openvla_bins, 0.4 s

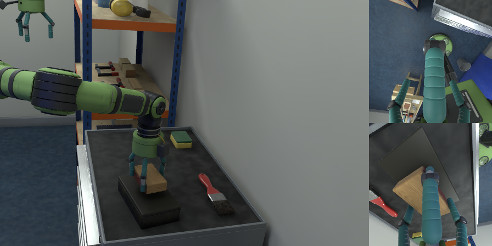R -111 161 1072, -10 92 39, -88 10 -46, 84. L -518 -290 1292, -10 92 38, 88 26 -39, 102. Camera 1618, 10 -92 -38

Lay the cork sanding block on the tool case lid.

128 128 128 128 128 128 184 128 128 128 128 128 128 255
